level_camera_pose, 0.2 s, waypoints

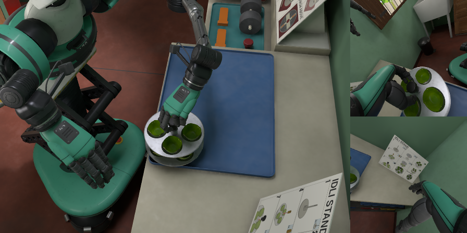R -199 754 455, 0 100 0, 85 0 -53, 96, tips 15 -12 123, 21 106 124, 4 106 125, -13 107 122, -28 104 102. L -11 931 699, 0 100 1, 71 -1 70, 40, tips 15 -20 124, 24 -75 126, 6 -74 125, -10 -40 59, -21 -40 53. Base. Camera 1073, -1 79 61, 100 1 0
R450689364500600500585500447096t500500500i500500500m500500500r500500500l500500500 L497733425500600501571499570040t500500500i500500500m500500500r500500500l500500500 B500500500

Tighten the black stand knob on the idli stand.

L497733425499600500534500594040i499501500r500500503l500501503
